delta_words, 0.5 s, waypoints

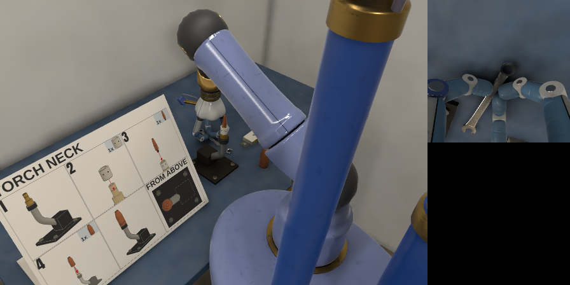R 5 767 929, 0 100 0, 74 0 67, 7, tips 0 -17 132, 7 5 132, -7 5 132. Base. Camera 1619, 1 65 76, 100 -2 0

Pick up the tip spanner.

R left 1 up 22 ccw 1 close 7t500504498i496497497m504497497 B500500500
